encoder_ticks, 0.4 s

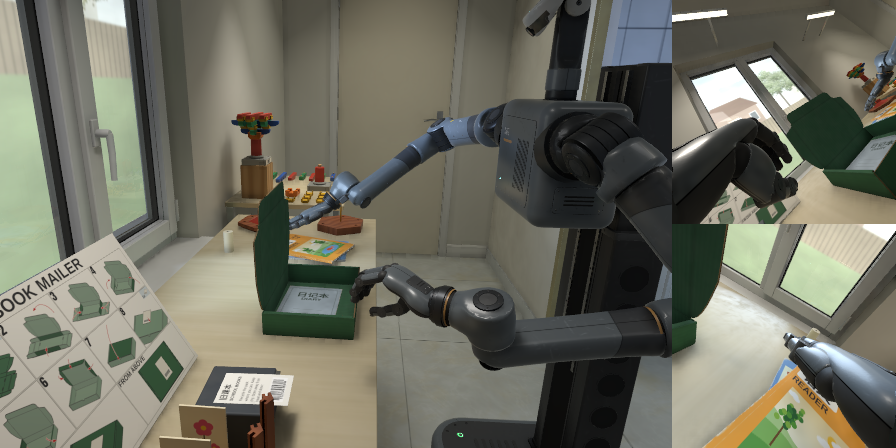R joints 40 77 -71 93 48 -18 56, 627 -370 759, 9 18 -98, 100 1 9, 28, tips 58 103 74, 33 143 96, 6 153 102, -22 144 97. L joints -36 39 1 117 -37 28 69, 441 268 868, 65 -40 -64, -54 34 -77, 20, tips 17 -29 123, 25 -65 125, 6 -65 124, -14 -65 121. Torso joints 598. Base. Camera 467 1025 1242, 5 -96 -29, -100 -6 1
2501,2925,1240,3104,2600,1846,2686,28,58,103,74,33,143,96,6,153,102,-22,144,97,1639,2489,2060,3382,1625,2362,2831,20,17,-29,123,25,-65,125,6,-65,124,-14,-65,121,598,0,0,2048

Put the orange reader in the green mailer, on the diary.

2506,2838,1294,3017,2494,1651,2823,28,57,104,74,33,142,97,6,153,101,-22,144,97,1639,2489,2059,3382,1625,2362,2831,20,17,-29,123,25,-65,125,6,-65,124,-14,-65,121,598,0,0,2048
